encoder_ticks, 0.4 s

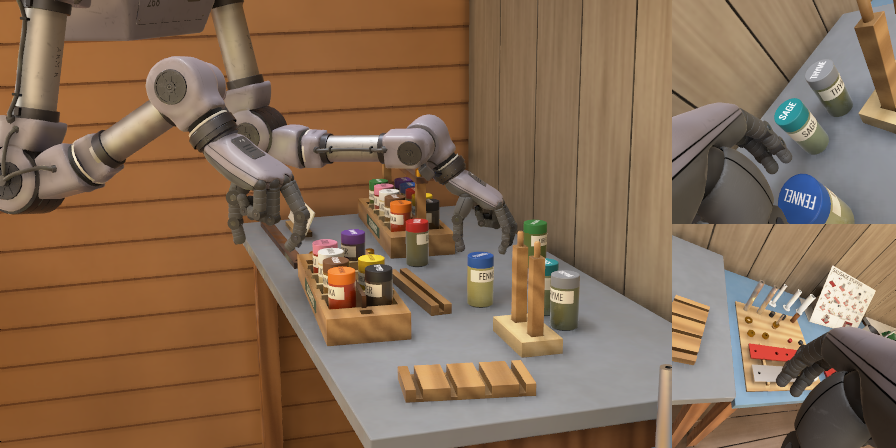R joints -12 12 135 8 -85 9, 385 -300 269, 0 0 -100, 100 0 0, 63, tips 14 8 124, 24 85 125, 5 85 126, -11 40 66, -27 38 59. L joints 6 0 87 -8 -56 13, 518 294 114, 0 0 -100, -98 -19 0, 60, tips 15 -9 125, 24 -85 126, 5 -84 126, -11 -40 66, -27 -38 59. Torso joints 654. Base. Camera 954 -1397 588, -38 89 -24, 92 39 -3
1907,2186,3585,2139,1079,2148,63,14,8,124,24,85,125,5,85,126,-11,40,66,-27,38,59,2112,2053,3037,1962,1406,2200,60,15,-9,125,24,-85,126,5,-84,126,-11,-40,66,-27,-38,59,654,0,0,2048

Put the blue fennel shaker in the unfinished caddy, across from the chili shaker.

1907,2186,3585,2139,1079,2147,63,15,8,124,24,85,125,5,85,126,-12,40,66,-27,38,59,2117,2048,2965,1932,1468,2243,44,15,-17,125,24,-77,126,5,-74,126,-11,-40,66,-27,-38,60,654,0,0,2048
